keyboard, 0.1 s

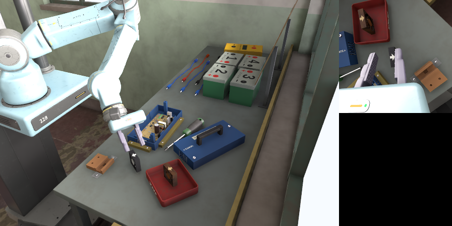R -137 492 560, 36 70 -62, -87 0 -50, 36. Camera 582, -2 56 83, 100 4 0

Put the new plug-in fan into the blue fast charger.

> d1 f9 w1 x10
